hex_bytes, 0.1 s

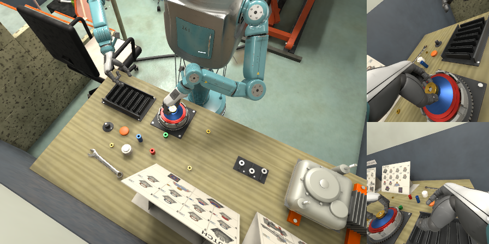R -278 801 623, 70 62 -37, -47 0 -88, 28, tips 15 17 124, 15 76 125, 6 43 74. L -58 877 507, 0 100 0, 81 0 58, 28, tips 16 -23 124, 23 -66 125, 5 -66 125. Base. Camera 977, -1 90 44, 100 1 0

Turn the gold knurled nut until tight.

800800800800800800B5B8008008008008008008008008008067FC8007FE800917DDA800800800800800800800800800800800800
